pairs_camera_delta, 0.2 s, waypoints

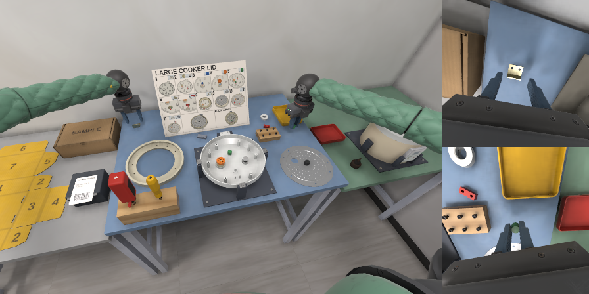R 339 -103 941, 0 66 75, 92 -29 25, 17. L -421 -133 981, 0 66 75, 97 -19 16, 54. Base. Head -10 48. Camera 690, 0 -67 -75

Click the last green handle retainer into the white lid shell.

R: position x=-37 y=+3 z=-48 rotation rx=-0.2 ry=+0.0 rz=-0.1 grip=-17 | L: position x=+0 y=+0 z=-1 rotation rx=+0.1 ry=+0.0 rz=+0.0 | base forward=+0 left=+0 turn_left=+0.0
